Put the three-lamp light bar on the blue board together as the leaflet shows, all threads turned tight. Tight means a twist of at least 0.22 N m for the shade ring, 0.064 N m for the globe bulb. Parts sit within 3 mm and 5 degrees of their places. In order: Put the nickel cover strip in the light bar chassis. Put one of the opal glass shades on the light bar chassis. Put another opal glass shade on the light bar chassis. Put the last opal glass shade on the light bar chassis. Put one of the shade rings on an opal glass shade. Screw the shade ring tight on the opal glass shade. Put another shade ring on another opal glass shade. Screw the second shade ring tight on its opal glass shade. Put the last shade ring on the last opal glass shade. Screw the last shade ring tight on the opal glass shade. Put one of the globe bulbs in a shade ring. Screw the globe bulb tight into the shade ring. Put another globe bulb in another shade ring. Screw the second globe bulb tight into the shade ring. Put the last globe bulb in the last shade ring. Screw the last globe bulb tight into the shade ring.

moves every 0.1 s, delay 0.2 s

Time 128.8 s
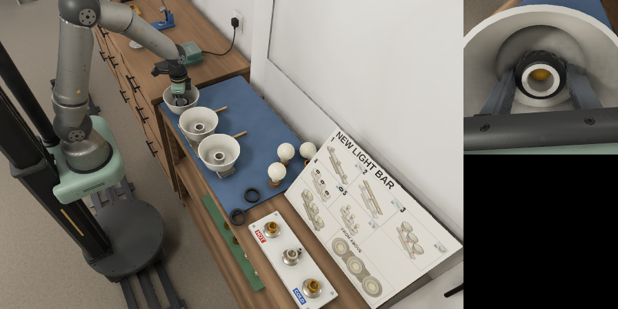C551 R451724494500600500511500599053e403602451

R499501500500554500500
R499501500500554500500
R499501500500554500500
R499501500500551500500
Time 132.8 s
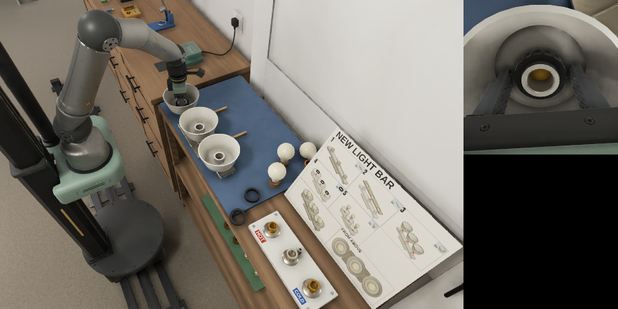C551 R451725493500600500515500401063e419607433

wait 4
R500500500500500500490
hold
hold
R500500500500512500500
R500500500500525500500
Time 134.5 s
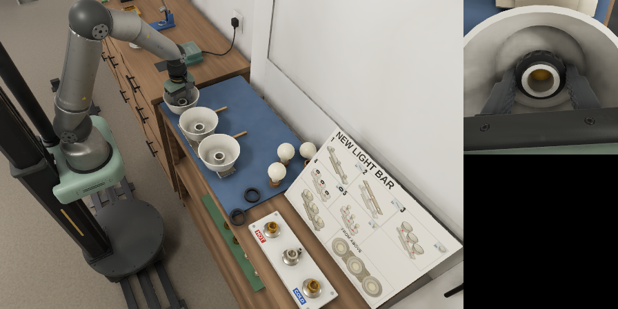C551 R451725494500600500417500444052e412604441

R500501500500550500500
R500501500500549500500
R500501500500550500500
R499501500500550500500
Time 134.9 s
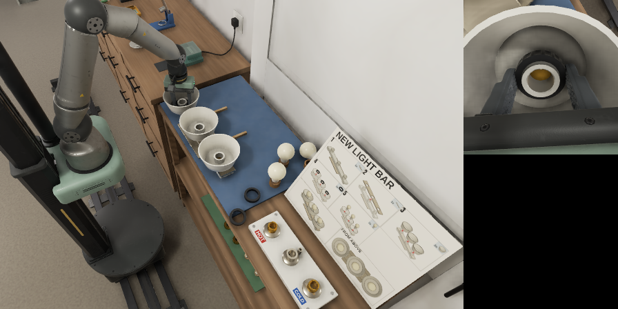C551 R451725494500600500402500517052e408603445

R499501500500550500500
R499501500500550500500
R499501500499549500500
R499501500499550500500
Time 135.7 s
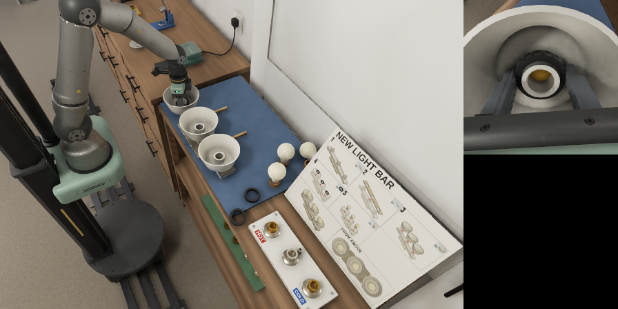C551 R451725494500600500515500599052e403602451

R499501500500550500500
R499501500500550500500
R499501500500550500500
R499501500500548500500
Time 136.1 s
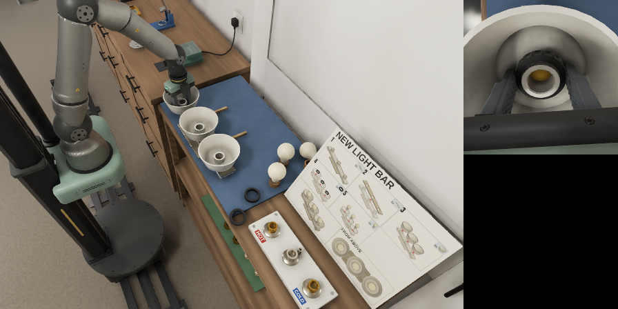C551 R451725493500600500579500561052e401602454

R499501500500540500500
R499501500500530500500
R500501500500523500500
R500501500500519500500
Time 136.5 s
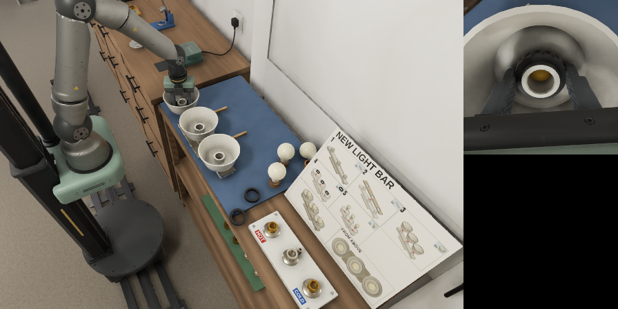C551 R451725493500600500600500495052e399602457

R500501500500515500500
R500501500500513500500
R500501500500513500500
R500501500500512500500
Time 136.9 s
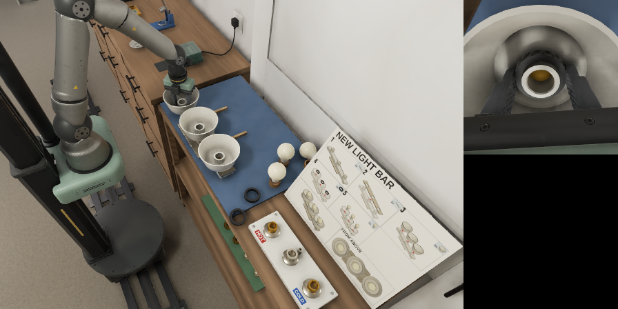C551 R451725493500600500594500466052e398602458

R500501500500508500500
hold
hold
R500501500500502500514
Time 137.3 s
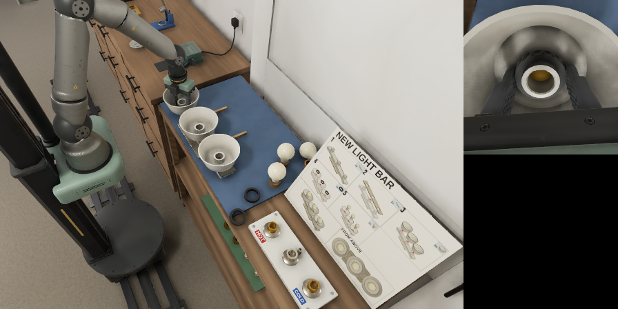C551 R451725493500600500589500454052e397602459

hold
hold
R500499500500501500500
R500498500500500500500
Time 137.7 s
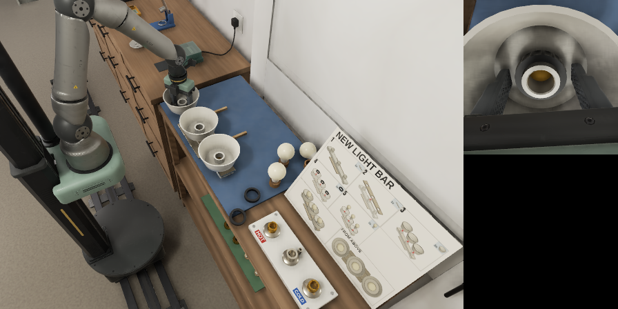C551 R451725493500600500588500452066e397602459

R500494500500496500500
R500487500500490500500
R500474500500482500500
R502464498500475500500
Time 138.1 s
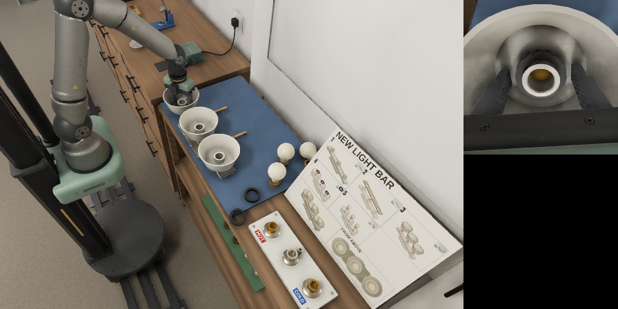C551 R451724493500600500589500454066e397602458

R508462488500472500500
R515465477500471501500
R522476467500473501500
R527488461500474500500
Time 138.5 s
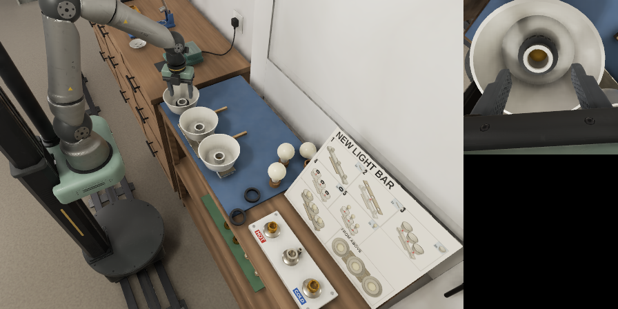C551 R453710491501600500599499487066e391599450

R528495458499475500500
R528498457500476500500
R528500458500476500500
R528501457500475500500
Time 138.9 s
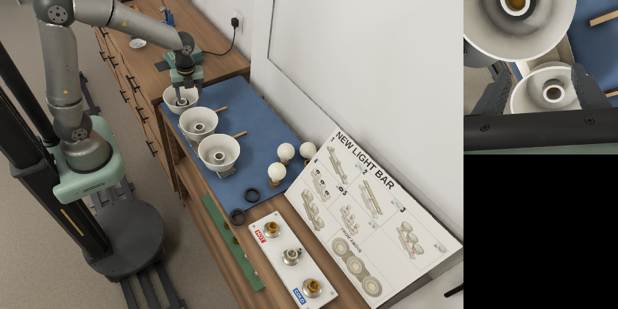C551 R463703475500600500596500528066e392598444

R529501458500475500500
R529500458499476500500
R528500457499476500500
R528500457500475500500
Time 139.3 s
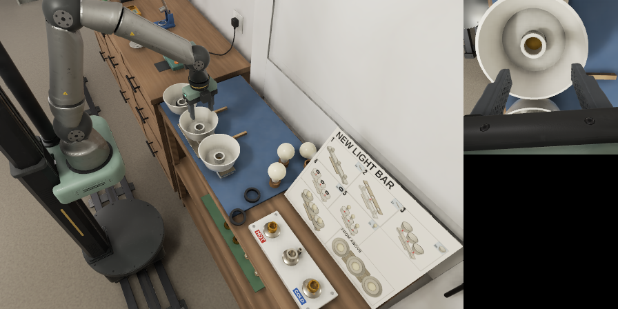C551 R476703456500600501579500561066e399599442

R529500457500475499500
R529500458500476499500
R528500458500476500500
R528501458500475500500
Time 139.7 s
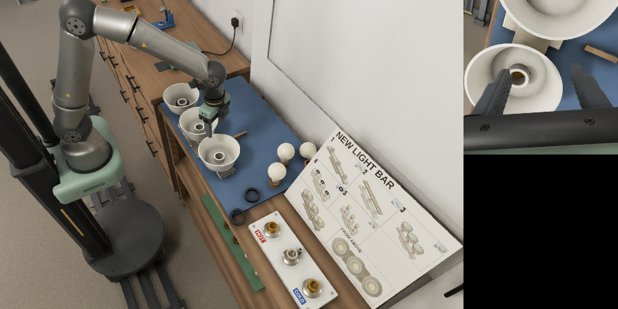C551 R489702436500600500551500586066e408602439

R528501458500475500500
R528500457500476499500
R528503457500476499500
R528506458499475500500
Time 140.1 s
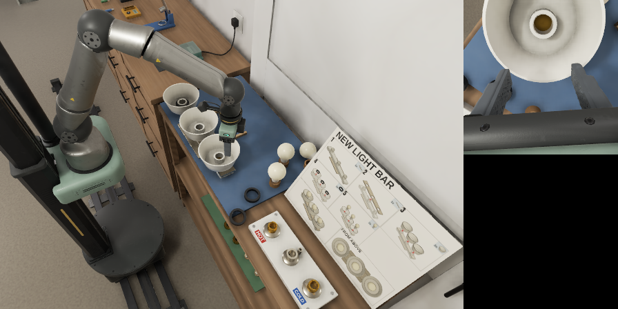C551 R501703418499600500515500599066e420608432

R525512463499476500500
R521516468500478499500
R515516476500483499500
R510513485500489500500
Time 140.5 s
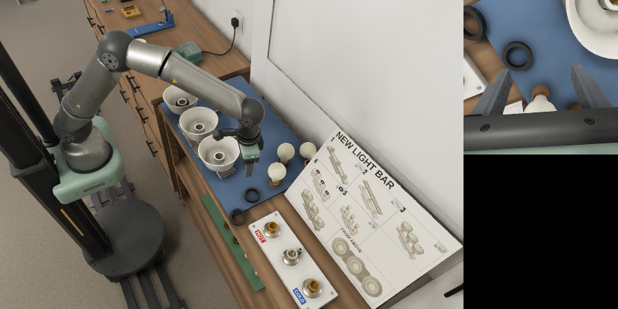C551 R513705399499600500478500597066e431617422

R506509493500493500500
R503506495
R501502498500499499500
hold
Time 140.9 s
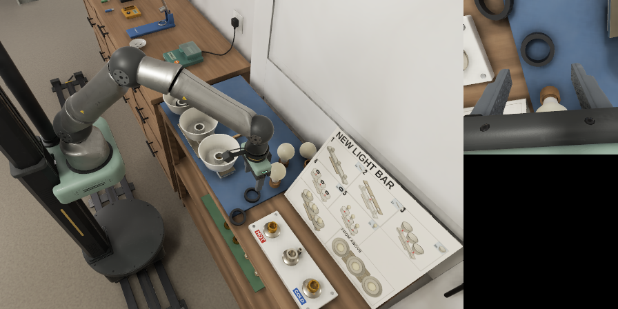C551 R518711392499600500459500591066e437623417

hold
hold
R500506500
R500512500
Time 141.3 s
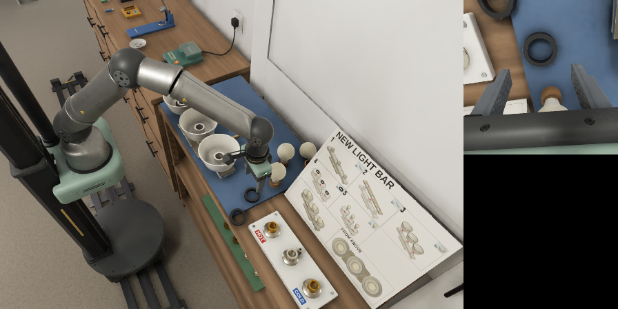C551 R519712391500600500458500591066e437623417

R501522500
R500529500
R500532500
R500530500
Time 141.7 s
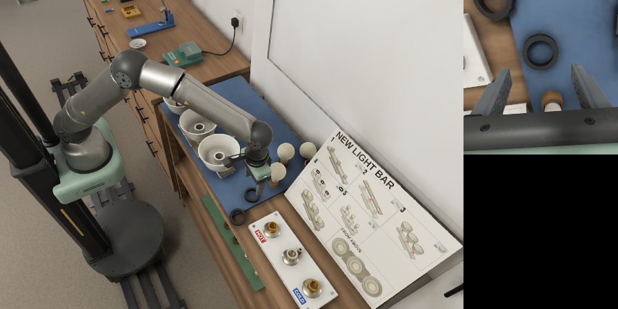C551 R519717391500600500458500591066e439624416

R500524500
R500517500
R500511500
R500506500
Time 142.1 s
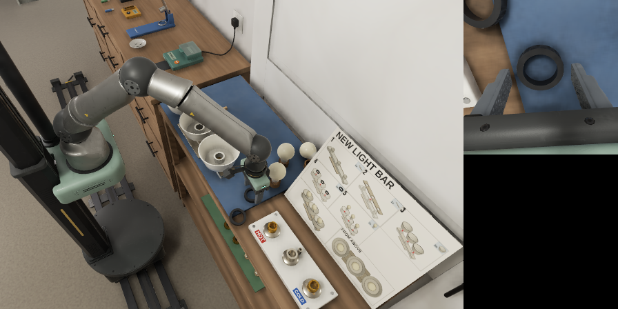C551 R519730391500600500458500591066e443629415

hold
hold
R500500500
hold
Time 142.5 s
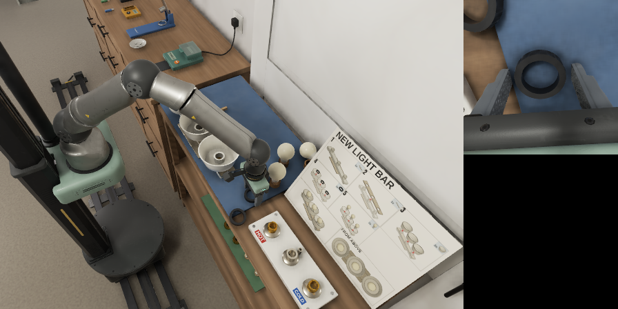C551 R519733391500600500458500591066e444630415

R500500500499500500478
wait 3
R500499500
R500493500
R500485500500499500500
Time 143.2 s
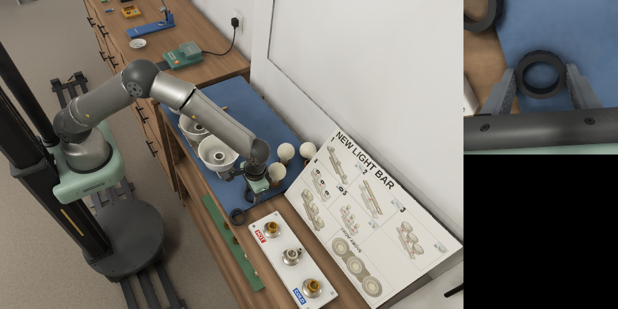C551 R519733391500600499458501591054e444630415

R499472502500494500500
R498462504501487501500
R494455508501476501500
R489455514500465500500
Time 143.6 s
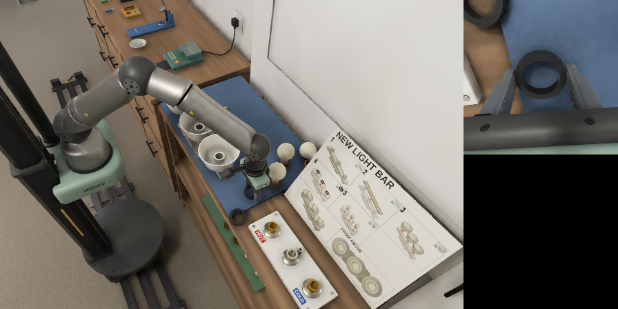C551 R518726391500600499455501589054e441627416

R481466526500460500500
R474481536500459501500
R471492541500461501500
R469498543500463500500
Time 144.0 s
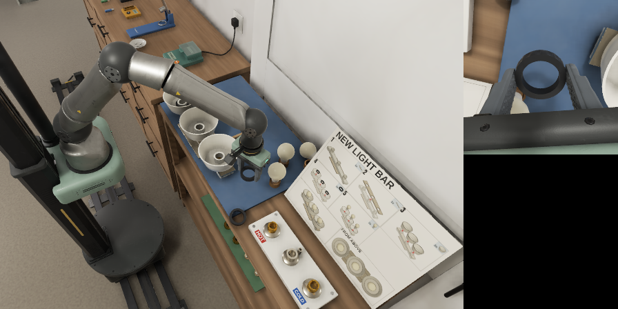C551 R513708398500600500418500557054e431617417

R469500544500463500500
R469500543500463501500
R469500543501464501500
R469500543501464500500
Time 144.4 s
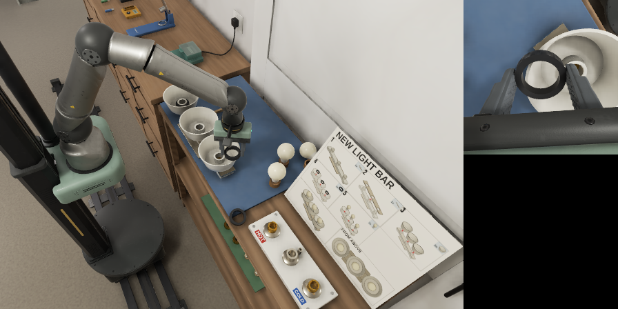C551 R500706417500600499400500501054e419608422

R469500543500464500500
R469500544500464501500
R469501544500464501500
R469503541501464500500
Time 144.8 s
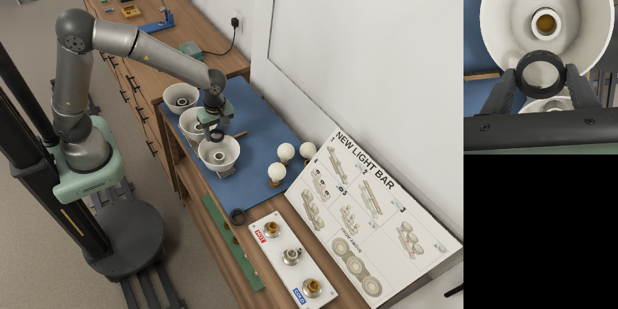C551 R486706437500600499415500448054e408602426

R474513535501467500500
R481522527500472501500
R490524515500484501500
R496521505501495500500
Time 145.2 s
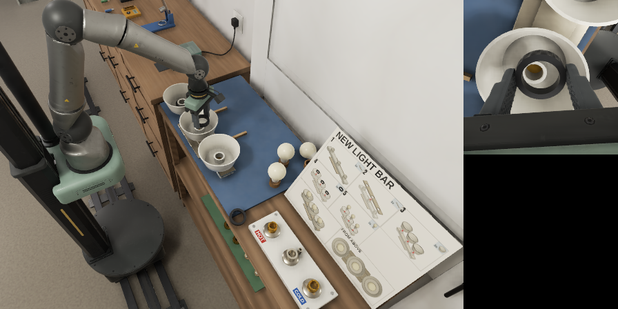C551 R473709455501600500454500411054e402600430

R500514501
R501508500500500500500
hold
hold
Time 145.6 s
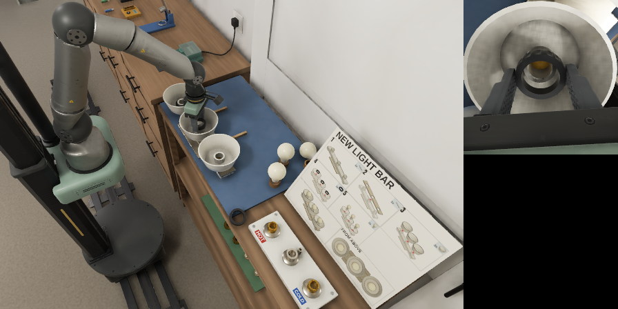C551 R470718459500600500468500405054e407601430

hold
R500501500
R499502500
R499503500
R500504500
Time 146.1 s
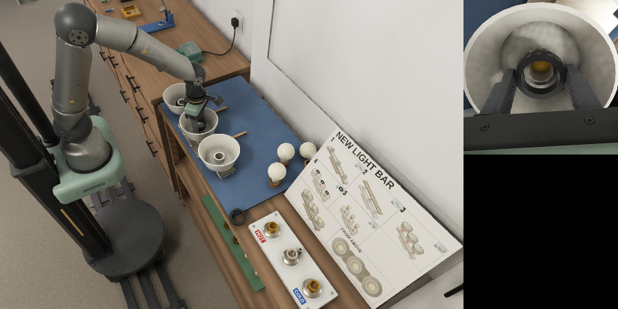C551 R470719459500600500468500405054e408602430

R501505500
R500506500
R500506500
R500505500
